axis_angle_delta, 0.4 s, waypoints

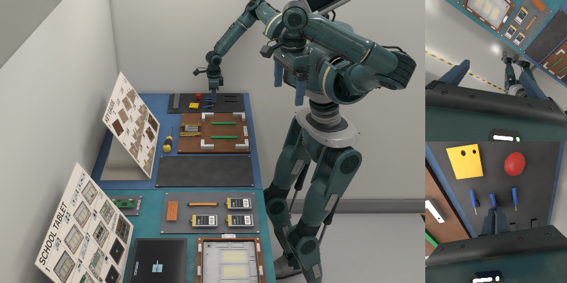R 232 -549 29, 0 0 -100, -34 -94 1, 7. L 360 378 521, 0 0 -100, 0 -100 0, 110. Base. Camera 960 1428 1109, -29 -80 -53, -94 34 0

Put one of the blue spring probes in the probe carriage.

right position: 2.6 3.5 4.3; gripper: 0.0
left position: 0.0 0.0 0.0
base: 0.0 0.0 0.0
